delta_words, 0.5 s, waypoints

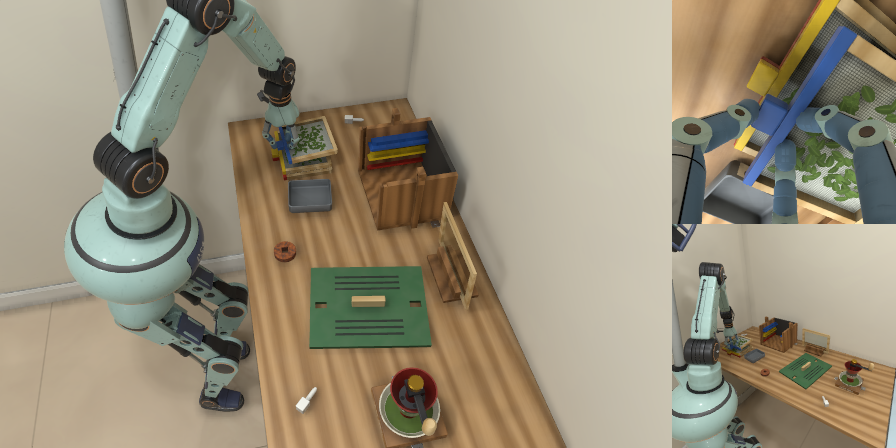R -156 1093 1202, 0 100 0, 97 0 23, 29, tips 0 -30 151, 16 10 146, -16 11 146. Base. Camera 1164, -1 77 63, 100 1 0

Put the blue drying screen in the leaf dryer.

R right 70 up 62 near 161 cw 2 tipleft 1 close 14t500517495i498488497m503487496 B500500500
